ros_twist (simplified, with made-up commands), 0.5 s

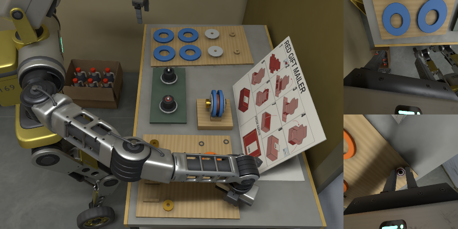R 507 -532 30, 0 0 -100, 68 -73 0, 25. L 441 323 141, 0 0 -100, -54 -84 0, 83. Base. Camera 234 -788 909, 17 57 -80, 96 -29 0

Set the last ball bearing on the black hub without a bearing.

right_twist: {linear: {x: -0.015, y: 0.170, z: 0.063}, angular: {x: 0.00, y: 0.00, z: 0.00}}
right_gripper: {position: 0.017}
left_twist: {linear: {x: 0.000, y: 0.000, z: 0.000}, angular: {x: 0.00, y: 0.00, z: 0.00}}
left_gripper: {position: 0.083}
cmd_vel: {linear: {x: 0.000, y: 0.000}, angular: {z: 0.000}}
